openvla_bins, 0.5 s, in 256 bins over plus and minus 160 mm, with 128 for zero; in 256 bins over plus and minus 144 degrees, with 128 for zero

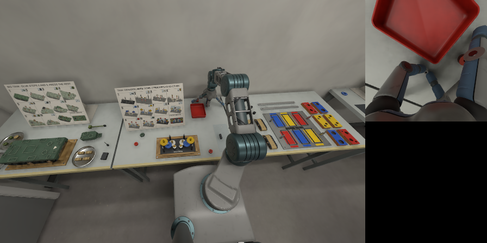R 204 -144 1005, 0 57 82, 12 -81 57, 7, tips 0 -13 157, 123 0 139, 0 13 158, -124 0 138. Base. Camera 754, 0 -58 -82

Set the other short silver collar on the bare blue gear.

125 117 103 128 128 128 0 128 130 127 118 128 136 128 125 127 137 128 135 128 128 128
